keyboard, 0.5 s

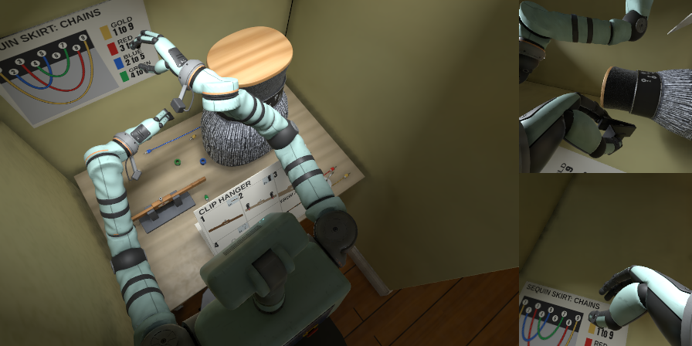R -211 563 520, -85 48 23, -24 -73 64, 28, tips 13 19 104, 18 60 105, 3 60 106. L -207 791 508, 14 59 79, -73 60 -33, 26, tips 13 -20 104, 17 -57 105, 4 -58 105. Base. Camera 1890, 8 91 41, 100 -9 0

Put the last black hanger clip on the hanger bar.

L> d46 f104 s7 k3 e31 j16 x15
